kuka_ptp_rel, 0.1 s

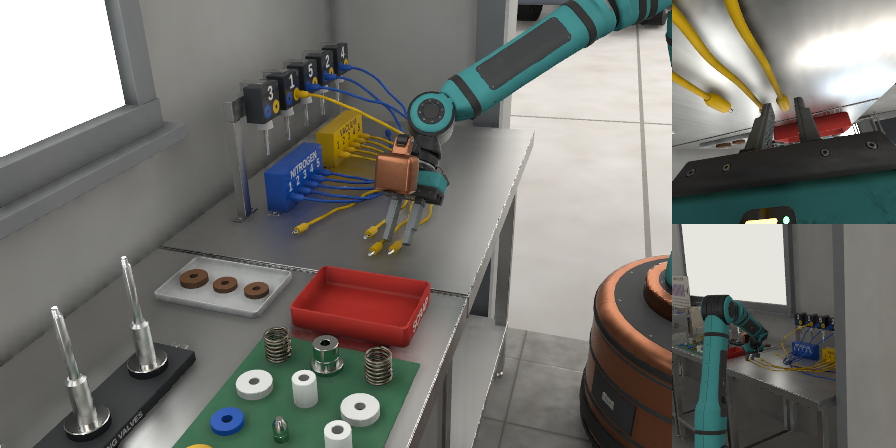R joints -47 15 101 43 41 -72, 549 662 824, -1 64 -77, -100 -1 0, 27. Camera 89 1572 1349, 49 -76 -44, -85 -52 -6

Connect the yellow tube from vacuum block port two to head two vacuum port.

PTP_REL {A1 0.02, A2 -0.04, A3 0.09, A4 0.05, A5 -0.03, A6 -0.08}
